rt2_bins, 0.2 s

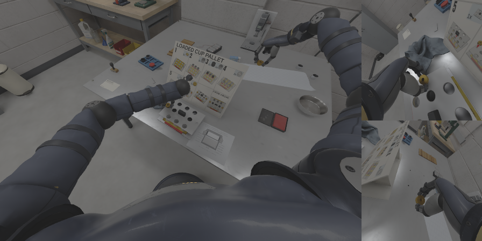R 601 -523 984, 0 0 -100, 90 43 0, 23, tips 15 27 124, 23 64 125, 6 66 125, -10 42 56, -22 41 51. L 565 -25 801, 0 -1 -100, -68 -73 1, 27, tips 14 -25 125, 24 -67 125, 6 -67 126, -10 -40 65, -21 -39 60. Base. Camera 116 -14 1357, 51 -10 -86, -19 -98 0

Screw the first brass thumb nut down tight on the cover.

0 128 128 128 128 128 128 234 128 128 128 128 128 128 128 128 128 128 128 128 128 128 128 128 129 128 128 128 149 229 129 119 126 127 132 127 127 132 126 128 128 125 128 128 126 128 128 128
